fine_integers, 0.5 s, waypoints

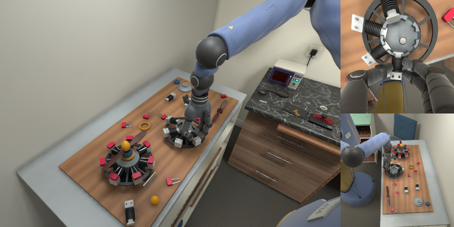R 561 -175 86, -5 1 -100, -18 -98 0, 19, tips 0 -21 176, 15 20 177, -15 21 178. Base. Camera 249 267 672, 54 -51 -66, -66 -75 4
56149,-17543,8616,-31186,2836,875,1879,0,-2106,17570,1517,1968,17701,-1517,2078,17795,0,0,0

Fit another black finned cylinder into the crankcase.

56084,-17487,6861,-31150,2833,1321,414,0,591,16304,1517,-77,16945,-1517,-300,16789,2,4,0
